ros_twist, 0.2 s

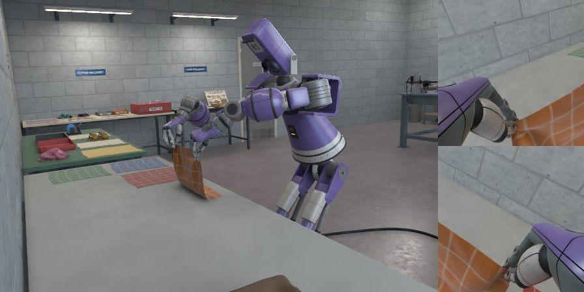R 627 -99 983, 11 21 -97, 98 14 14, 0, tips 14 45 123, 22 51 126, 3 49 126, -13 47 122. L 629 135 983, 8 -37 -92, -98 15 -14, 0, tips 14 -48 122, 22 -53 127, 3 -45 124, -13 -47 122. Base. Camera 1193 1342 1257, -47 -86 -18, -87 49 -5

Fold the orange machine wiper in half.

right_twist: {linear: {x: 0.062, y: -0.004, z: -0.050}, angular: {x: 0.00, y: -0.02, z: 0.01}}
right_gripper: {position: 0.000}
right_thumb: {thumb_x: 0.000, thumb_y: 0.000, thumb_z: 0.000}
right_index: {index_x: 0.000, index_y: 0.000, index_z: 0.000}
right_middle: {middle_x: 0.000, middle_y: 0.000, middle_z: 0.000}
right_ring: {ring_x: 0.000, ring_y: 0.000, ring_z: 0.000}
left_twist: {linear: {x: 0.061, y: 0.000, z: -0.048}, angular: {x: -0.01, y: -0.02, z: 0.00}}
left_gripper: {position: 0.000}
left_thumb: {thumb_x: 0.000, thumb_y: 0.000, thumb_z: 0.000}
left_index: {index_x: 0.000, index_y: 0.000, index_z: 0.000}
left_middle: {middle_x: 0.000, middle_y: 0.000, middle_z: 0.000}
left_ring: {ring_x: 0.000, ring_y: 0.000, ring_z: 0.000}
cmd_vel: {linear: {x: 0.000, y: 0.000}, angular: {z: 0.00}}
